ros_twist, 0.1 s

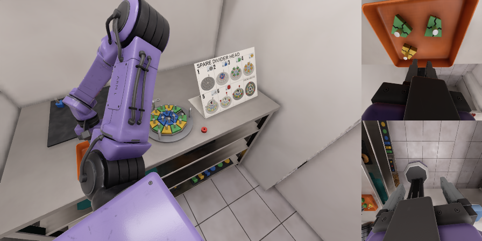R 388 -171 384, 0 0 -100, 0 -100 0, 94. L 44 510 104, -13 -23 -97, 90 -44 -1, 24. Base. Head 52 48. Camera 99 61 629, 41 53 -74, 79 -62 0

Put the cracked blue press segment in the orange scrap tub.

right_twist: {linear: {x: 0.000, y: 0.000, z: 0.000}, angular: {x: 0.00, y: 0.00, z: 0.00}}
right_gripper: {position: 0.094}
left_twist: {linear: {x: 0.236, y: 0.004, z: 0.000}, angular: {x: -0.01, y: -0.02, z: -0.33}}
left_gripper: {position: 0.024}
cmd_vel: {linear: {x: 0.000, y: 0.000}, angular: {z: 0.00}}
head: {pan: 0.00, tilt: 0.00}
